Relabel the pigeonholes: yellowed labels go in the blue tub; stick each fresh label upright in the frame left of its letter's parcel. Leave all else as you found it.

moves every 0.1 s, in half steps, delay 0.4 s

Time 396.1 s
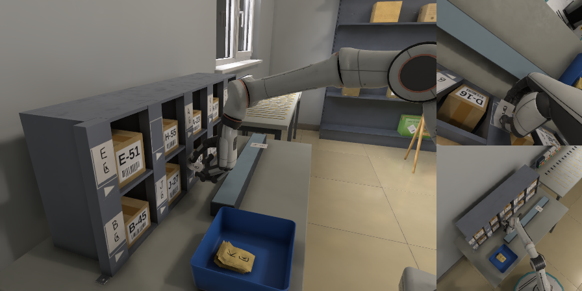C521 R485595451420555524548583471031t521543675i533600678m508592677r486557591l469556582e594508373

R499496503493500503500
R500496504493500503500
R500496504495500503500
R500496504496500502500
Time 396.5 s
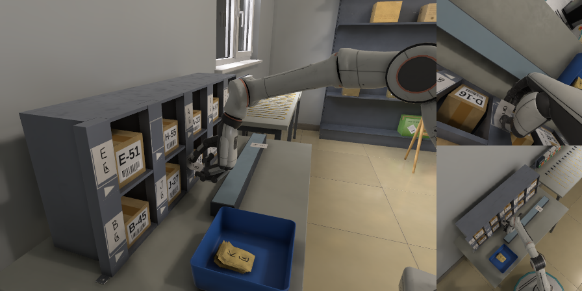C521 R485595451419554523547583469032t521543675i533600678m508592677r486557591l469556582e594509374

hold
hold
hold
R503496496504500500500
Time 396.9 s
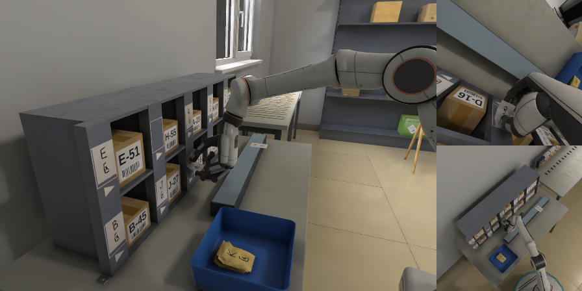C521 R485594452418554520546582465031t520543675i533600678m508592677r486557591l469556582e594510376

R507494492507500501500m500499501
R508492489513498500500
R508496489517498498500
R508496489522500500500i501499500m500499500
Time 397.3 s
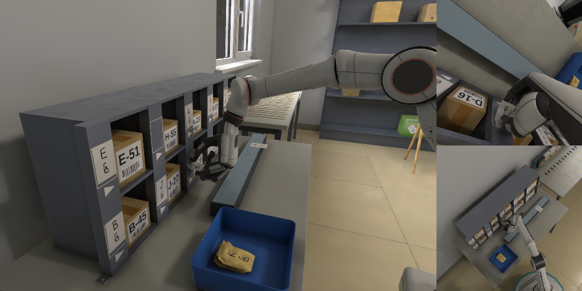C521 R485594452418554520545582465032t520543675i533600678m508592677r486557591l469556582e594509376

R509496491525500501500t500501501i501498500m500497500r500500503l501499502
Rt500506501i500492500m500494500
R504498498504500500500t500509500i500488500
R502498499t500506500i500488500
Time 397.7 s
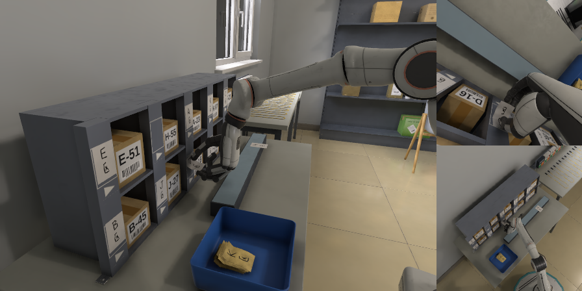C521 R487594450418551525545585475036t521539676i533600678m508591678r486557591l469556582e598505370

Rt500504500i500494500
Rt500501500i500500499r500500499
Rt500502500i500499500r499500500
R502498499503500501500t500501500
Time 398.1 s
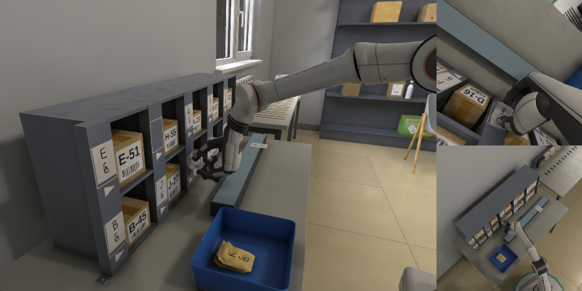C521 R488593450417548530545588483021t521545677i534590678m508586678r486557594l470555584e600503367

R505498497512500501500
R509498496521502501500
R510498493521502503500
R508496494518500505500
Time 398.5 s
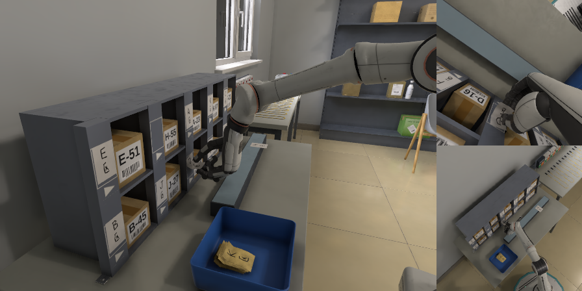C521 R488593450417548530545588483017t522548677i534586678m508585678r486557594l470555584e600503367

R505496496512498503500
hold
hold
hold
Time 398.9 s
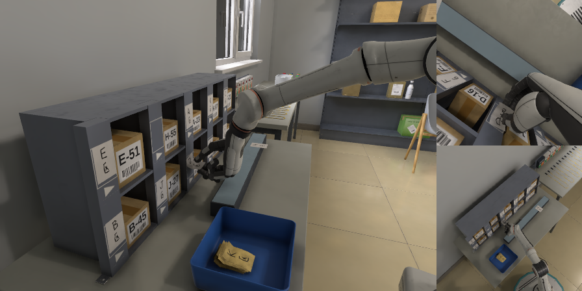C521 R489593449416541536542590495016t522548677i534585678m508585678r485557594l470555584e603500362

hold
hold
R504498500
hold
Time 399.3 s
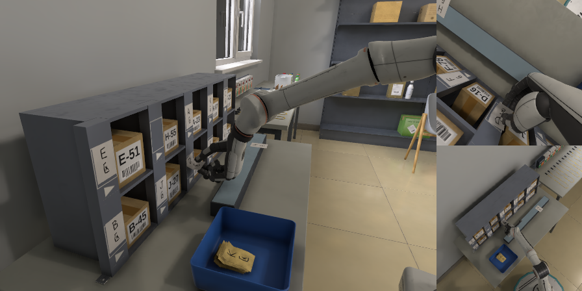C521 R489592449416539537542591499016t522548677i534585678m508585678r485557594l470555584e603500362

hold
hold
R501496502
R497496504
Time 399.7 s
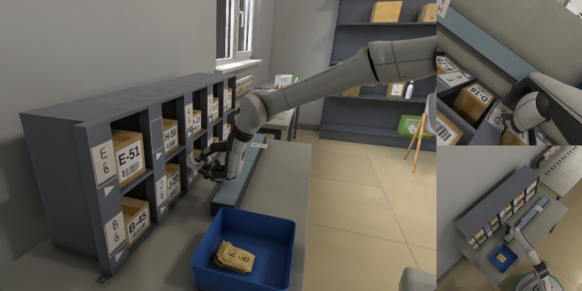C521 R489592449416539537542591499016t522548677i534585678m508585678r485557594l470555584e604500362

R498496505
R501496506
R503496505
R502496504
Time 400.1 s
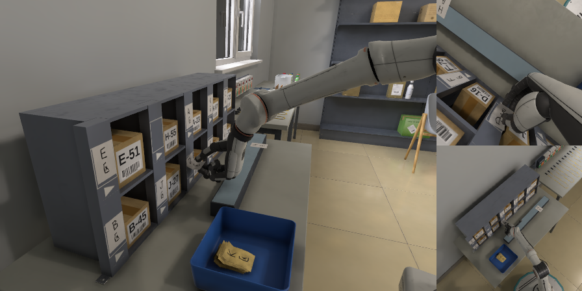C521 R489592450416539537542591499016t522548677i534585678m508585678r485557594l470555584e603500362

R499498498
R499498494
R498498492
R501496493
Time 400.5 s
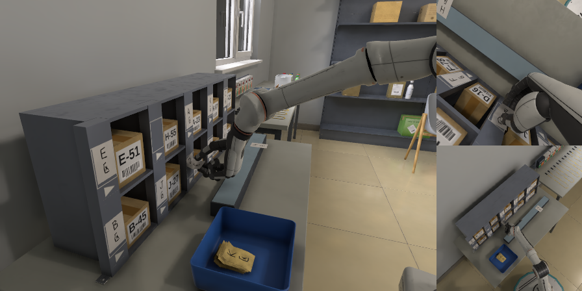C521 R489592451416539537542591499016t522548677i534585678m508585678r485557594l470555584e603500363

R502498495
hold
hold
hold
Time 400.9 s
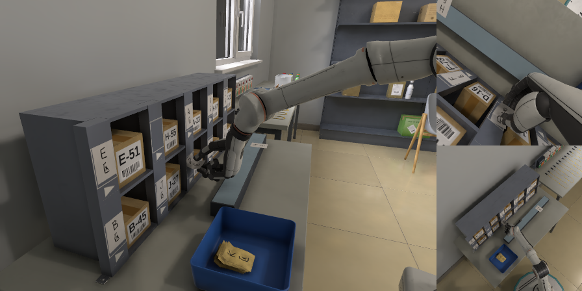C521 R488592450416539537542591499016t522548677i534585678m508585678r485557594l470555584e603500362

R503500501501500497500t500502500i500498500m500498500
R504500500500502496500t500502499m500499499
R504498498497502495500r500501499l500500499
R504498498497502493500t500505500i500495500m501495500r501500500l500501500
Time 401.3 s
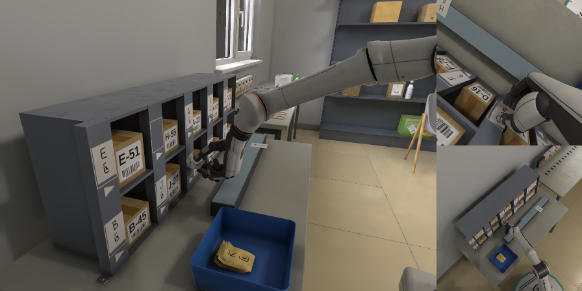C521 R488592449416539537542591499016t522548677i534585678m508585678r485557594l470555584e603500362

R502500499497502493500t499503501i500494500m501496501
R502500499497500495500t499503500i500494499m500496500l501500501
R502498499498500496500t500505500i500494500m500494500
R504498498t500505500i500495500
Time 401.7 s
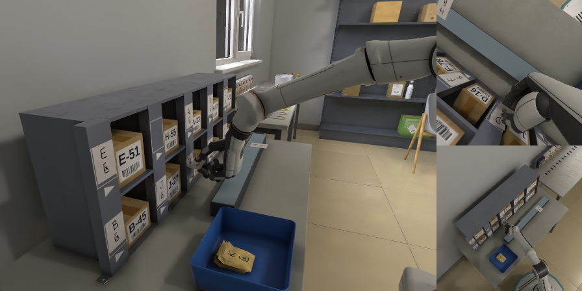C521 R489592450418543537546589497011t522551676i534582678m509583678r486557593l470555584e602501362

Rt500504500m500495500r499500500
Rt500501499i499498499m500500499l500500499
Rr500501499
Rr500501498l500500498
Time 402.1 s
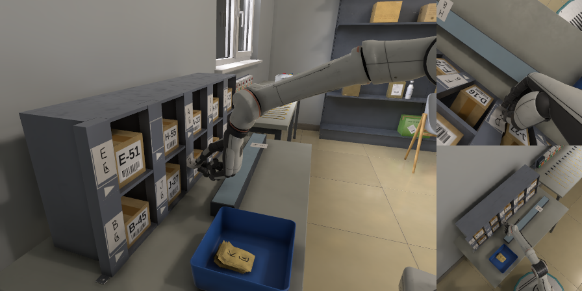C521 R489593449420547537549587496000t521556677i534575679m509576678r486557594l470555585e601501363

Rm500499500
hold
Ri500501500r500500499
R510494497500500504500
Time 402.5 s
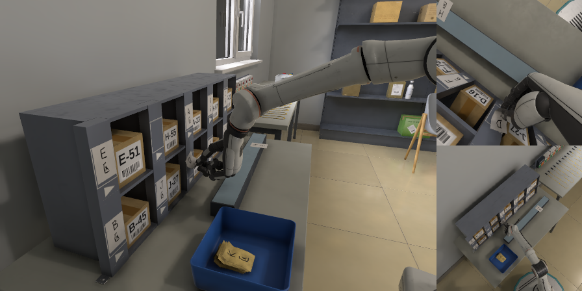C521 R489593449420547537549587496000t521556676i533574678m509576677r486557593l470556584e601501363

R519488498500500509500
R522484496502498513500i500499500
R522482496501496515500
R522482496501498521500
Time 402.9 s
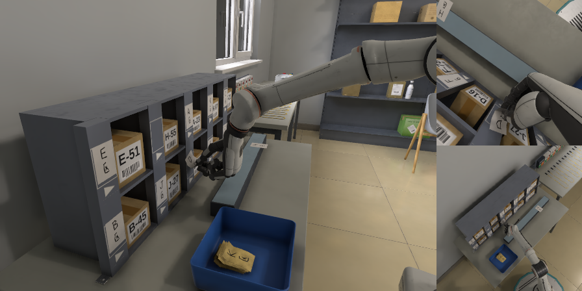C521 R490592449419546537548588496000t521556676i534575678m509575678r486557592l470556583e602501362

R520482495503498525500
R518484496505498524500
R519484498505496524500
R519486498504498522500
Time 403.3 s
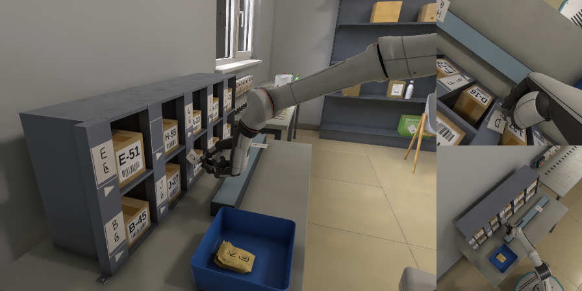C521 R494588448413535536536593497000t521556676i534574678m509575678r486557591l470556583e609497359

R516486497503498521500
R513488496502498519500
R512490497502498517500
R510490497504498518500
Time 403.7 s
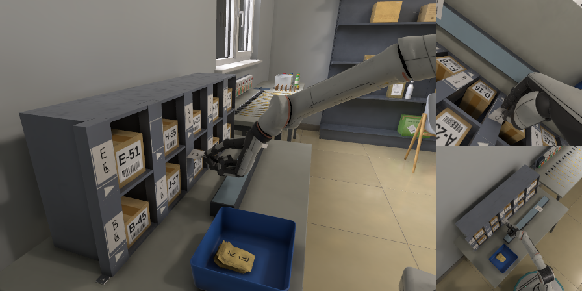C521 R497584448408517536519598500000t521556676i534574678m509575678r486557591l470556583e615495356

R510490497504500518500
R512490497504500518500
R512488497505498520500
R510488497505498520500
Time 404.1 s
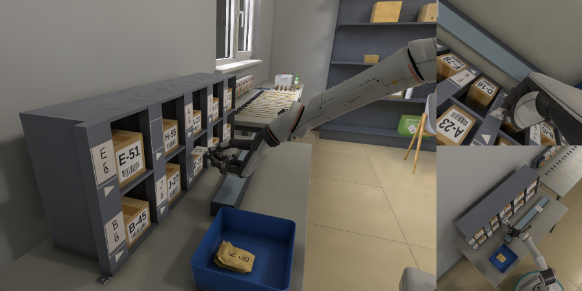C521 R499581447406503535504600502000t521556676i534574678m509575678r486557591l470556583e618494354

R509488496505500520500
R507490497505500515500
R506494499503500512500
R504496500
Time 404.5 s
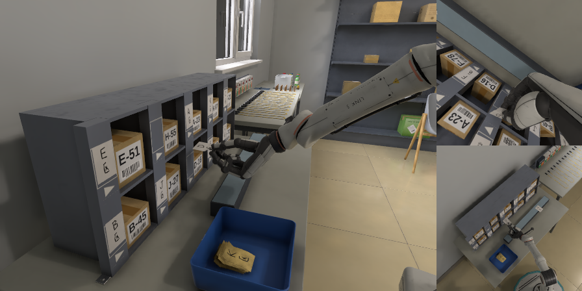C521 R501578447407489534490599505000t521556676i534574678m509575678r486557591l470556583e619494354

R504498498501500502500
hold
hold
hold
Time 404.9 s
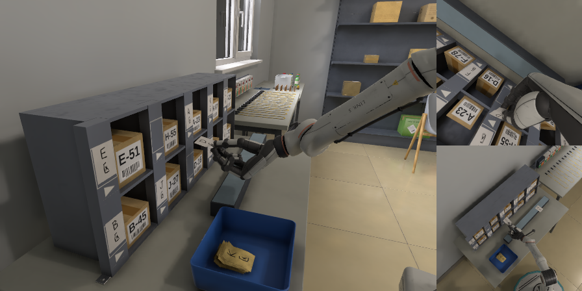C521 R502577446408480534481598507000t521556676i534574678m509575678r486557591l470556583e619494355

hold
hold
R499498498
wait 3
R495504503494496505500
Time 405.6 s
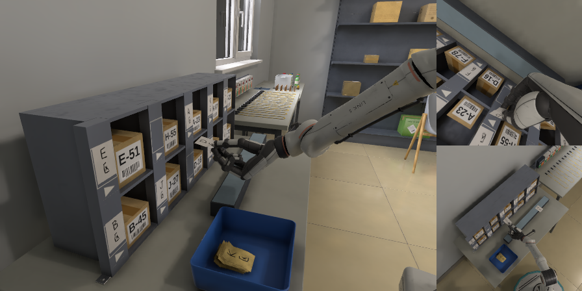C521 R502576446408480534481598507000t521556676i534574678m509575678r486557591l470556583e619494355

R486508507487494511500
R482512509483492510500
R482510509485492510500
R486512507489496501500
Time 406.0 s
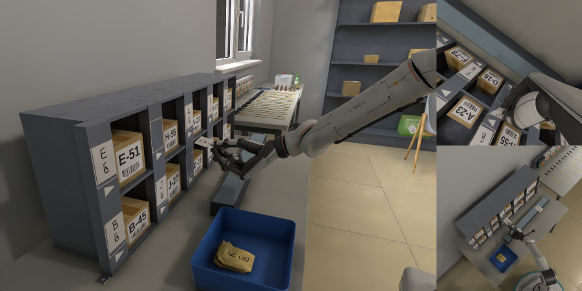C521 R501577446408479533479598505000t521556676i534574678m509575678r486557591l470556583e618495356

R487512504494498492500
R492508502495500485500
R495506503493500481500
R496504502493500481500
